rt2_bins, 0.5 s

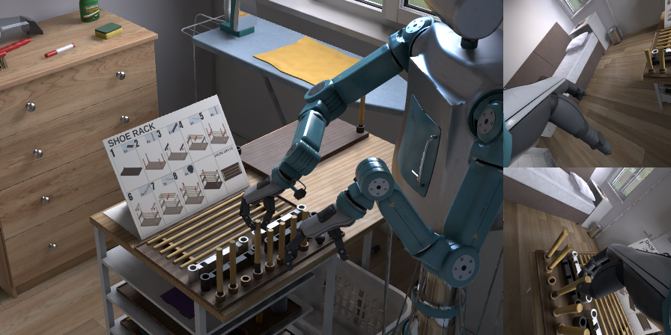R 503 -38 176, 0 0 -100, 96 -28 0, 9, tips 15 34 124, 23 58 125, 6 58 125. L 443 311 324, 0 0 -100, -100 0 0, 96, tips 15 12 123, 21 -106 124, 4 -106 125. Base. Camera 811 1601 1362, -15 -84 -52, -98 17 0

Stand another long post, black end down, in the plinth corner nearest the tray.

0 124 62 167 128 128 128 255 128 129 128 128 128 128 128 127 128 128 128 128 128 128 128 0 128 128 128 128 128 128 128 128 128 128 128 128
